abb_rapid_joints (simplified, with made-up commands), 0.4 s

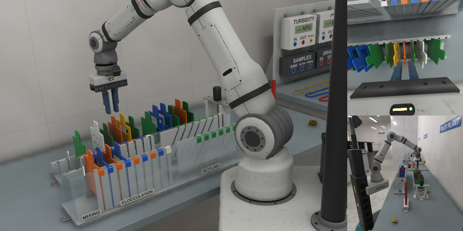R joints 31 25 95 0 60 18, 524 -279 997, -1 1 -100, 76 65 0, 17. Torso joints 461. Base. Camera 138 931 1422, 14 -93 -35, -99 -13 -7
MoveAbsJ [31.0,25.4,95.2,0.1,59.9,18.4], v10, fine, tool0;
g_MoveTo 17.0;
Set_torso [460.8];
Set_base [0.0,0.0,0.0];

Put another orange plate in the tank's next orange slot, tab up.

MoveAbsJ [31.0,26.5,97.3,0.0,56.2,18.4], v60, fine, tool0;
